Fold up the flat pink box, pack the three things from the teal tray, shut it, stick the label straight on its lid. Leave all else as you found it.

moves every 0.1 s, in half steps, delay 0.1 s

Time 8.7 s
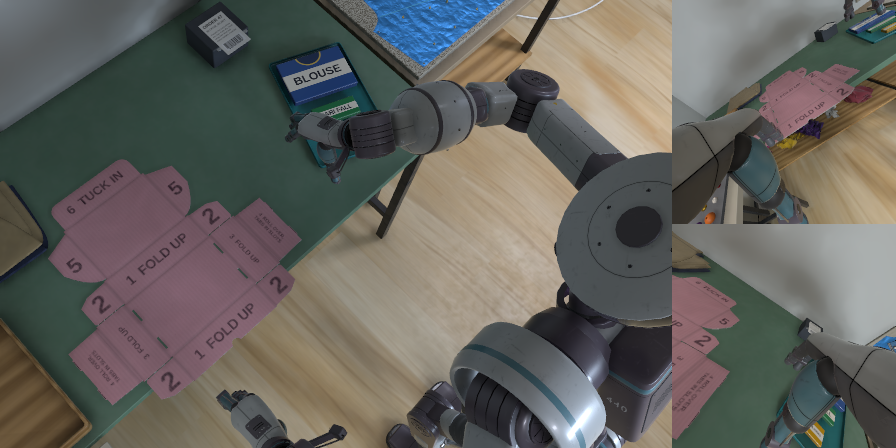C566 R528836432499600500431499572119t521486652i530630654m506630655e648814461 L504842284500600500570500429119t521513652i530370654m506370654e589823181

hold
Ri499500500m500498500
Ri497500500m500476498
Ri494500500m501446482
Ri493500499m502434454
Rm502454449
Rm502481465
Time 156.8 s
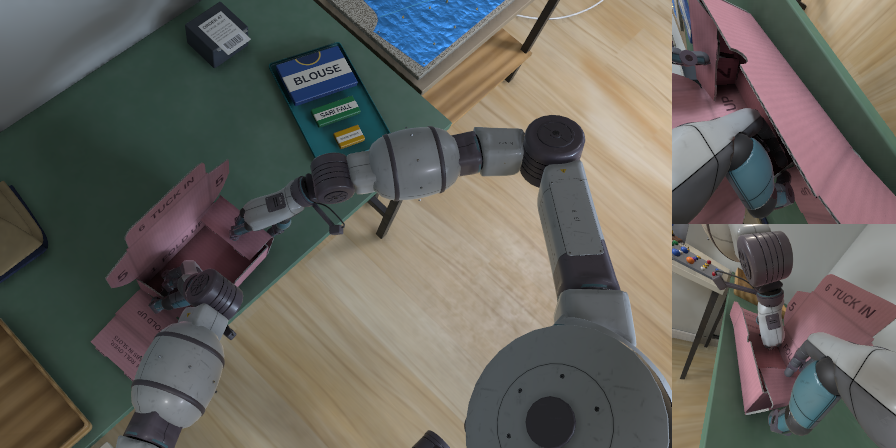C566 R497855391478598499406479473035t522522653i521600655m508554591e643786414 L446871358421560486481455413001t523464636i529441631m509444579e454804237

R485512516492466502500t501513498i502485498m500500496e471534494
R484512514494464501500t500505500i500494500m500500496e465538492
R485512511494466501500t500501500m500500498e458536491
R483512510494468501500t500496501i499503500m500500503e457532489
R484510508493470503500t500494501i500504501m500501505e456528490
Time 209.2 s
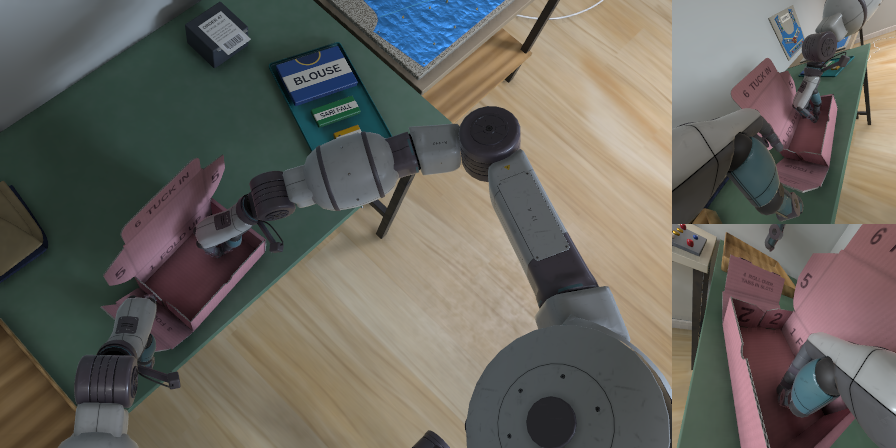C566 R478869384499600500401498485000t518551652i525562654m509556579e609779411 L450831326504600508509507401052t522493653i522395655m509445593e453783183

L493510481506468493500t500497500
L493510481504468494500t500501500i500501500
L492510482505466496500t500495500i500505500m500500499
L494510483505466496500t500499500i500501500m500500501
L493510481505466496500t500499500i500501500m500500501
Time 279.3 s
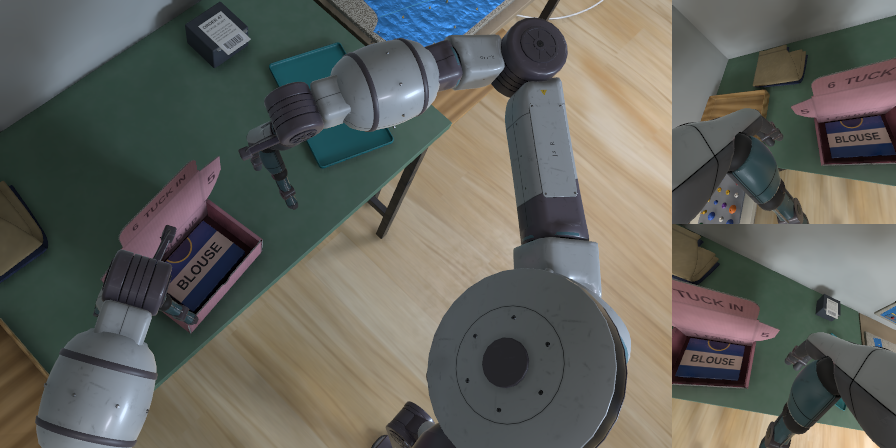C566 R507804399521591463456542579119t522486652i530630653m506630655e618744436 L456805329541591492589458483119t522513652i530370653m506370654e441762215

L501500497
hold
R500500500
hold
hold
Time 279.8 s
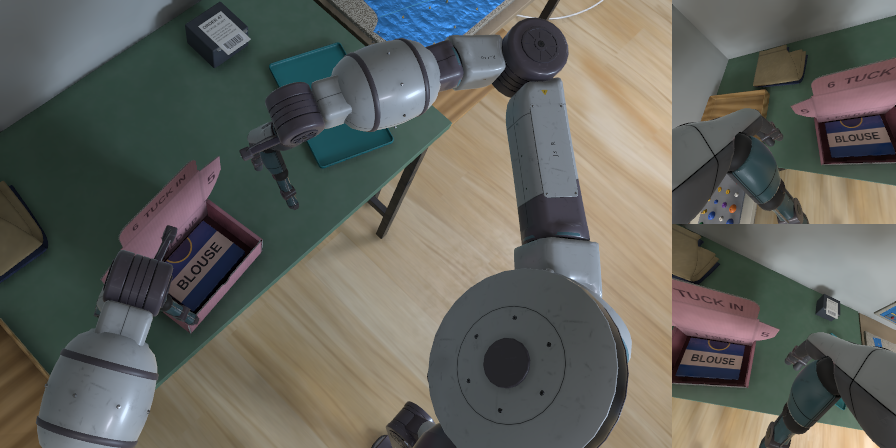C566 R507804398521591463456542579119t522486652i530630653m506630655e618744436 L456805328541591492589458483119t522513652i530370653m506370654e441762215

hold
hold
hold
hold
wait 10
R501508511503478507500t500501500i500496501m500499500 L489508496507522506500t500495501i500504501m500502500
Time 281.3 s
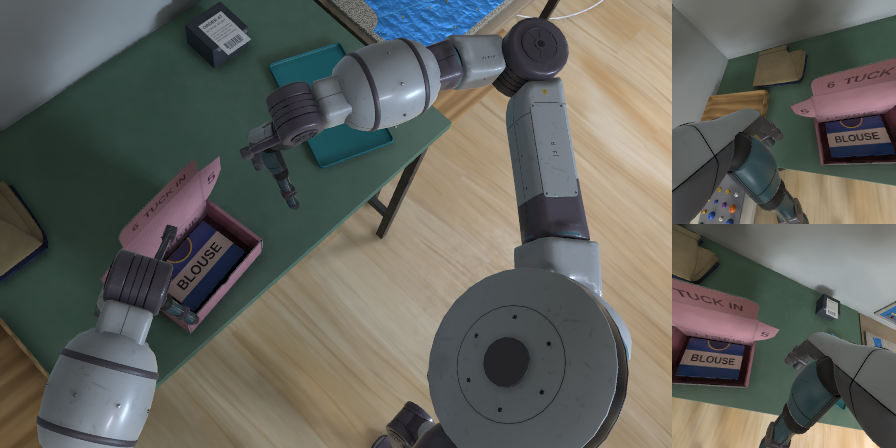C566 R508804399521591463456542579119t522486652i530630653m506630655e618744436 L456805329541591492589458483119t522513652i530370653m506370654e441762215

R501514522507454515500t500505501i500492501m500495500 L479516492511546510500t500491501i500508501m500506500
R504518527507446519500t500508501i500490501m500492500 L476518487514554511500t499489501i500510501m500509500
R504516527507446519500t500509501i500490500m500490500e552522502 L476516487517554512500t499489500i500510500m500510500
R505518526507446519500t499510501i500490500m500490500e551522501 L474518488517554512500t500490500i500510500m500510500
R504518527507448519500t499510500i500490500m500489500e555524499 L474520488515554513500t500490500i500510500m500511501e517510441
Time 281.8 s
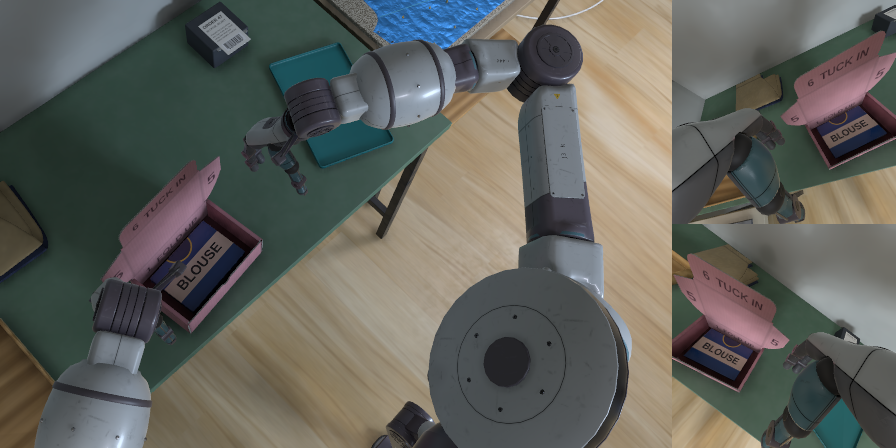C566 R508808405521595478422530555102t522496653i529616655m506620655e627749437 L450809326527595488577471443097t521499653i530384655m506381654e443765204

R502520528507448519500t500511500i500490500m500489500e552528498 L474520488515554513500t500489500i500510500m500511500e519508441
R502518528505446520500t500511500i500490500m500489500e547526498 L473516490517554512500t500489500i500510500m500511500
R501522526505446520500t500510500i500496500m500489500e543528498 L476520491515554509500t500496500i500504500m500511500
R498520525504446518500t500509500i500496500m500495500e530526497 L475518494517554508500t500497500i500505500m500505500
R493518523504446518500t500503500i500496500m500495500e519522498 L472516497516554506500t500502500i501500500m500499500
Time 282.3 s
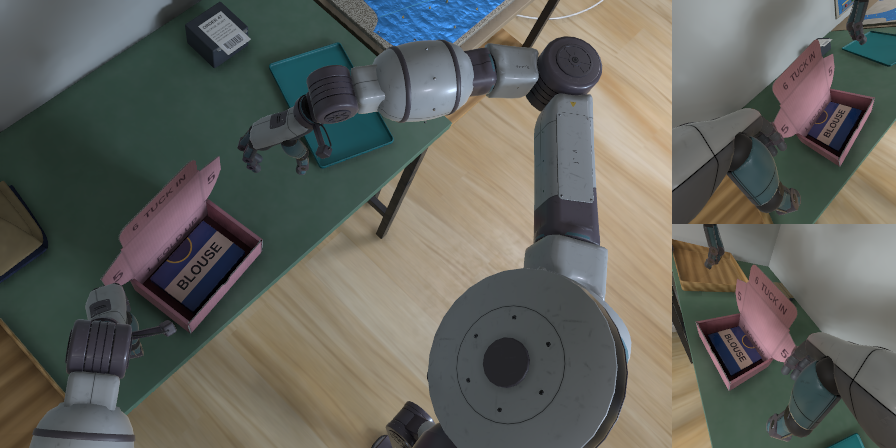C566 R508814413511599493401512509070t521512653i529603655m506603655e639756436 L443814324511599491540488409068t521486653i530397655m506398654e448769191

R490522522502446519500t500503500 L473518499515556504500t500494500i500505500m500501500
R488524521501448517500i500499500m500498500 L476518505512554503500t499500500i500501500
R485522520500450515500t500509499i500495499m500496499 L476514509512552503500t500500499m500501500
R482524517500448513500t500501500i501500500m500499500 L475514514512552501500t501491499i500506499m500503499
R478522515500448513500e464526503 L476514515511552499500t500499500i500501500m500501500
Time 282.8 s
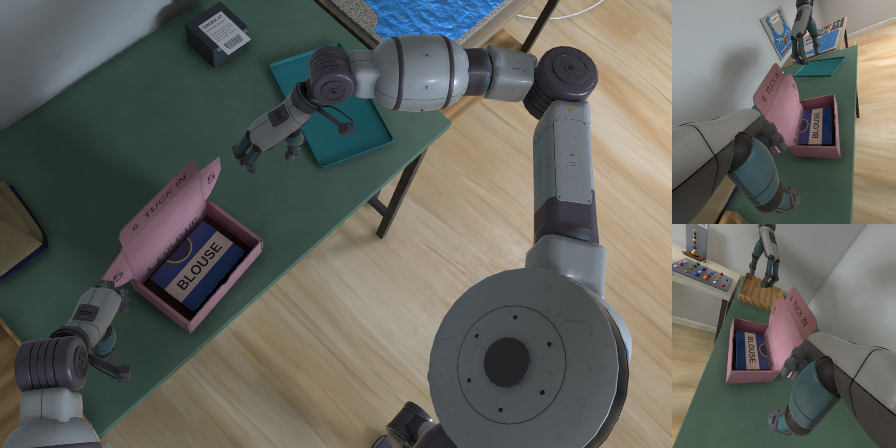C566 R504819419498600497408497461057t521520653i529597654m506598654e641763436 L436818325504600501490501400065t521485653i530400655m506399654e449773188

R473522513500448513500i500502500e453526504 L476512520509552496500t500496500i500503500m500502500
R468524512499448512500e442530503 L477512526508552494500t500504500i500497500
R466526511498450510500e432534501 L477510531508552494500i500498500
R464522512499450512500e427530499 L478508532507552497500
R465526510499448512500e419530496 L479512530506552495500
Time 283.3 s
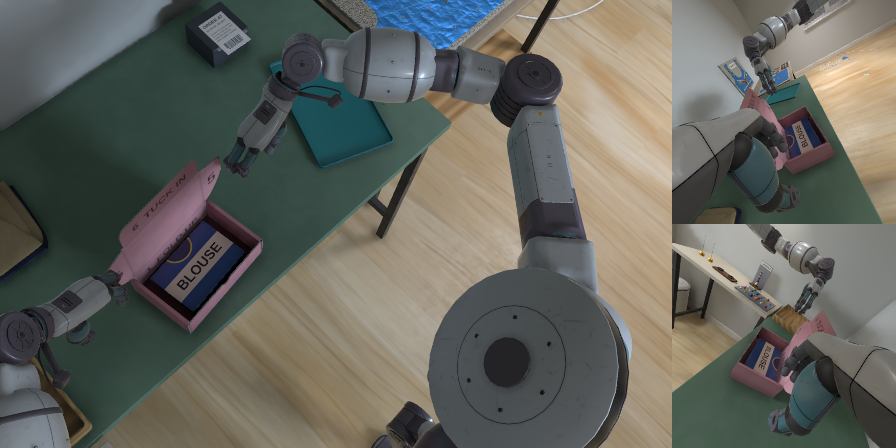C566 R496825422488599493438487422061t521517653i530599654m506599655e628771437 L430821332510599507445511418061t522483653i530401654m506401654e445779202

R465524510498448510500e413528492 L477510531506552495500m500499500
R463522510498448510500e406522488 L478508532505552496500
R463526510500448509500e404520483 L478510532505552496500
R463524510500450509500e400516478 L478510532505552496500
R467522509500454509500e405512476 L479508530505548497500
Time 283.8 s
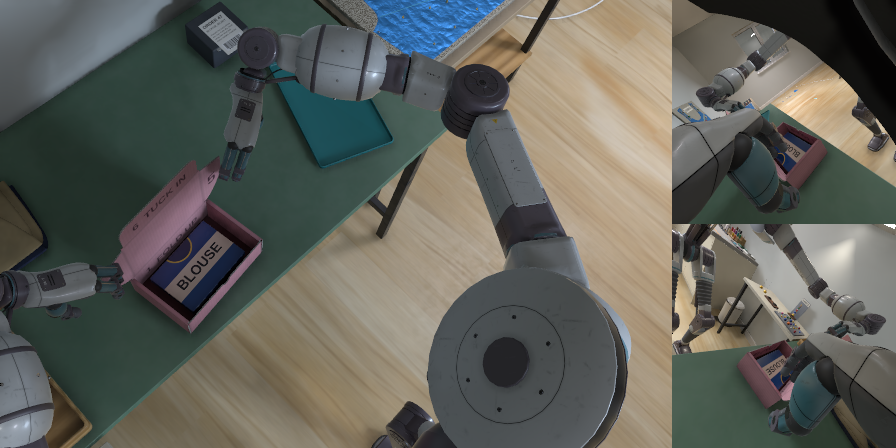C566 R486832424484597483484481403062t521517653i530599654m506599655e604779434 L424823340519598508413520455063t522484653i530401655m506400654e441784229

R480514505500470504500 L487506519502530499500
hold
R502498499
hold
hold
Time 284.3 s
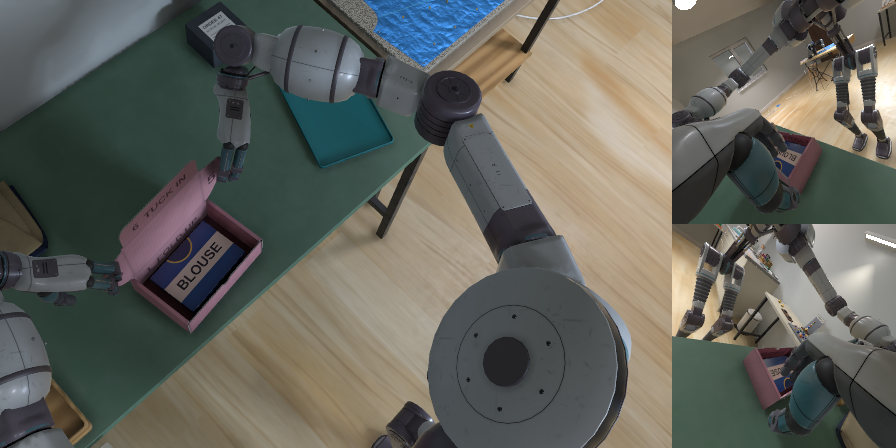C566 R482834425484597479503480402062t521517653i530599654m506599655e590780431 L422824343521598506407522472063t522484653i530401655m506400654e441784244

hold
R497502503
R498502505 L498502501
L498502501
hold
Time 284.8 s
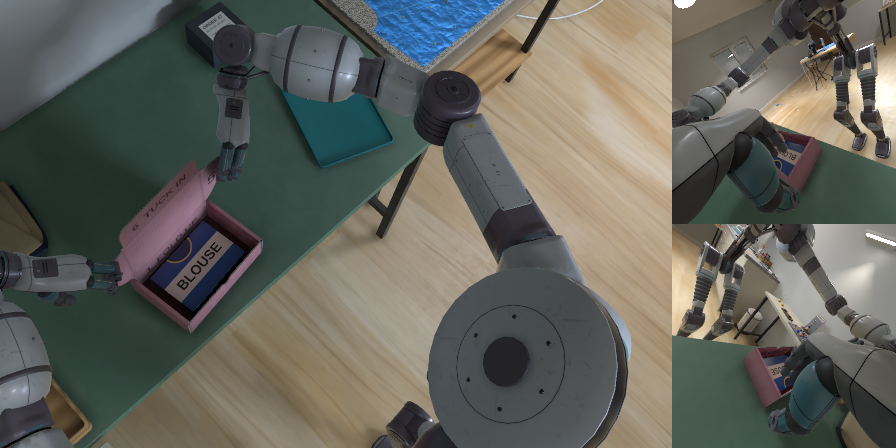C566 R482834425484597480502480402062t521517653i530599654m506599655e590780431 L422825344521598505407522471063t522484653i530401655m506400654e441784244

hold
hold
R478500472503500501500 L521500530
R458500442 L543500559e503500536
R451502432500504500500 L551500567501496502500e503502534
R460500441497512503500 L543500555501490502500e502504514
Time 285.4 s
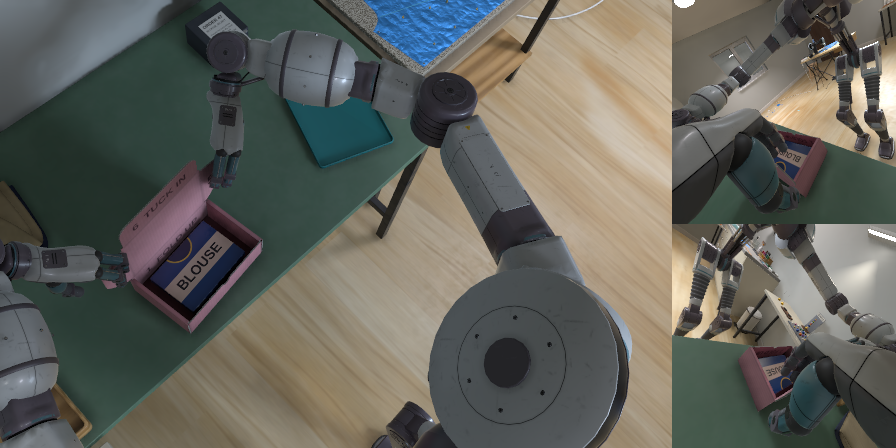C566 R478834419484597481502481402062t521517653i530599654m506599655e587781430 L426825350521598505407522472063t522484653i530401655m506400654e442784248

R482498460496524506500 L532500531500476500500e499508478
R500496480495536509500t500502500i500498500m500498500e569508521 L519498509500462500500t500498500i500502500m500501500e497510442
R510494489495544513500t500503500i500499501m500499500e590508522 L514496496503456501500i500501500m500500501e494510426
R512496488494544516500t501509499i500495500m500497499e595510520 L513498494503456501500t500492500i500505500m500502500e499508421
R514500487495542518500t501515498i500492499m500496499 L515502493502458499500t501483499i500510499m500505499e500506428
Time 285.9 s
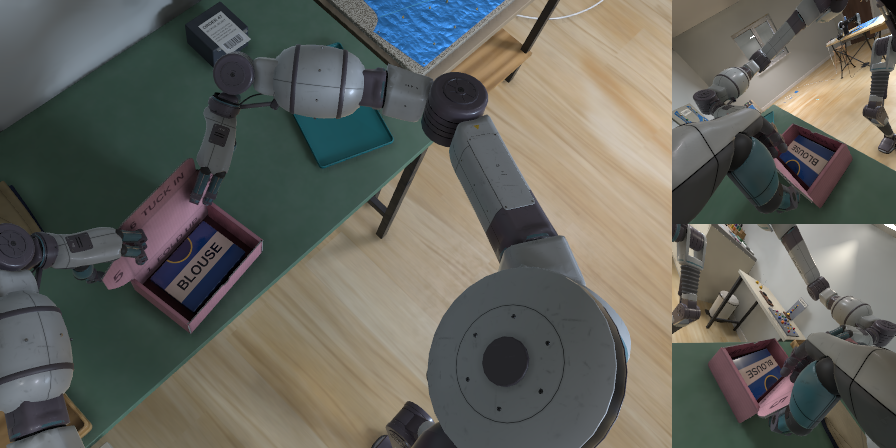C566 R472834410474595484479478405060t521517653i530598655m506598655e597783432 L434825358518598510416520449062t521483653i530402655m506401654e441785241

R513500490498542521500t501516498i500491499m500495499 L515502493502460499500t502474496i500515498m500509498e501504431
R513500490500540524500t502522496i500488498m500492498 L514502496502464499500t503471494i500517497m500511498e503502439
R512498488499540527500 L514500498502468499500t503481496i500510498m500508499e504498447
R511498486499538527500t503516497i500491499m500490499 L514500498502470499500t502489498i500506499m500508499e503496454
R509498485502536528500t502512497i500493499m500492499 L513500500502470499500t501497500i500501501m500505500
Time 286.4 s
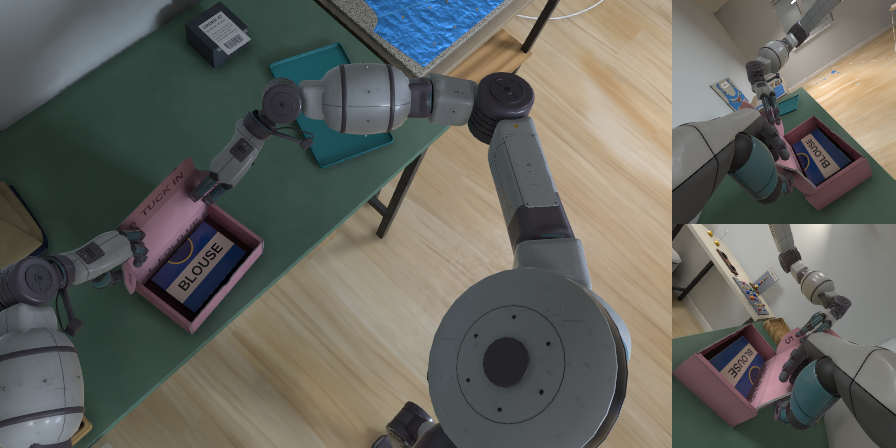C566 R474834407453588497450470419030t521536651i530583653m506591653e622785435 L437825357513598515439520423022t522458650i530421652m506411653e442786224

R509502481510528531500t501508498i500496499m500494500 L515502504500468500500t501502501i500497501m500502500
R509504476519516531500t502511497i500494499m500493500 L517500508500468500500t500508502i500494502m500500501
R510506473523506527500t502515495i500492498m500494499 L518502509502478499500t500512503i500492502m499497502
R506506475523500520500t502516496i500492499m500493499 L517502508502490499500t501510503
R504506480523496516500t501510498 L514502507t502507502
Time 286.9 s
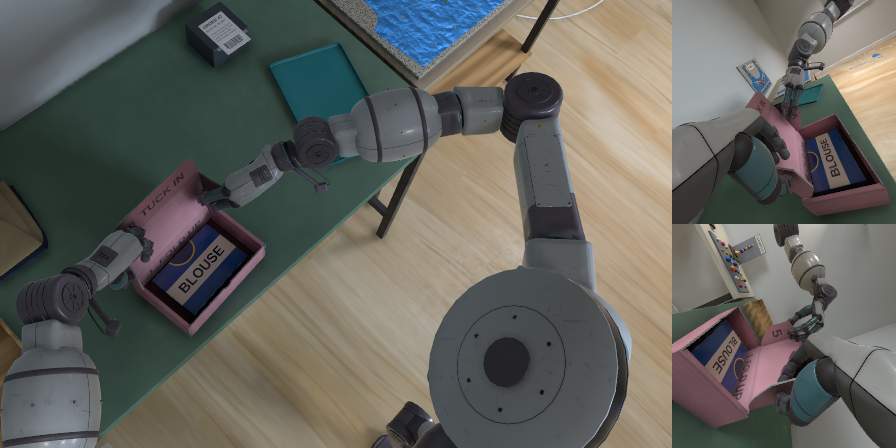C566 R476834403433572518442464426009t523546649i529573651m507580652e635782435 L441825358509598518461520410030t519466652i530417654m506415653e443784216

R501508482525496515500t501508498i500497500m500496500e512534492 L514502507503506501500t503503501m500498501
R500510480527498516500t501512496i500494498m500497500 L516502506507516501500i500499500m500498501
R501512482527498516500t501516494i500491497m500494499 L515504504511520499500t503499499
R499516487525500517500t502516494i500489497m500494499e516576477 L513508500522512499500t502497499m500498500
R495518489524502518500t502516494i500488496m500495499e514580474 L512508497533504500500t501495499m500499500
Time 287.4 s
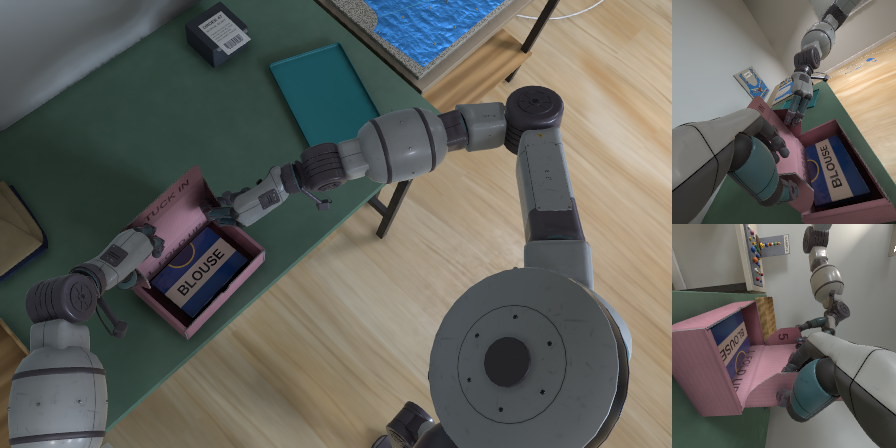C566 R477835399423556531449474418000t523552649i530571651m507573651e639793433 L446825360510597522454525415043t522476654i530413654m506413655e443787216

R496516495517504512500t502516494i500487496m500495499 L508508494526500499500t501494499m500501499
R498512501t503517493i499486495 Lt500495499i500501500m500502499
R498510505t503518493m500494498 Lt500492499i500504499m500503499
R499510507t503519493 L497502503500500500500t500489498i500506499m500504499
R499510507i500486495 L498502501t500489498i500505499
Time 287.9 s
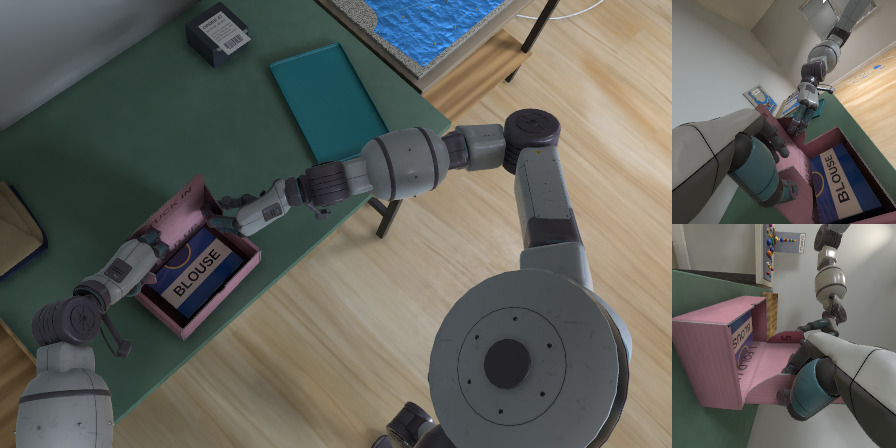C566 R476837397419545538450479416000t522552649i529569652m506571652e642804429 L448826360510592538453538420039t522473653i530415654m506414654e446793210

R499510507 Lt499500501i500496501m500498501
Lt499503501i500495501m500497501
R497510508 Lt499504501
hold
hold
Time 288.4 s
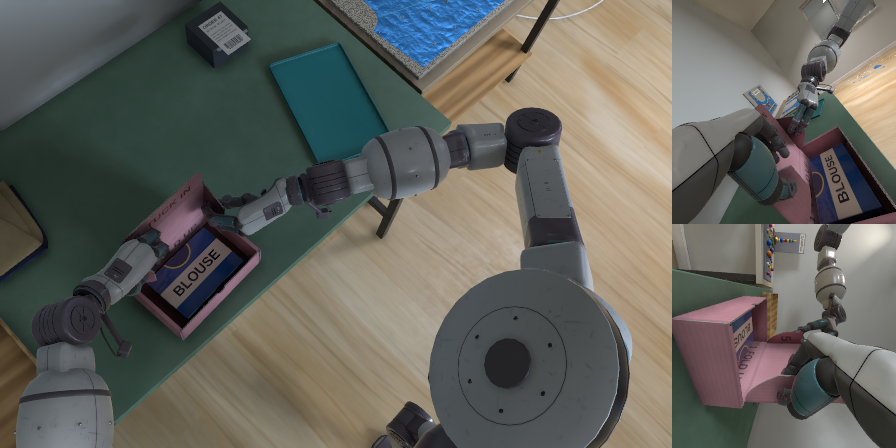C566 R477836398419544538450479416000t521552650i529569653m506572653e642804429 L448826360510592538453538420037t521471653i530414654m506413655e446793210

hold
hold
Lt500499500
R496512502503502501500 L499504498503500501500
R496516495506504508500 L504508489508502507500t500498499e505498478
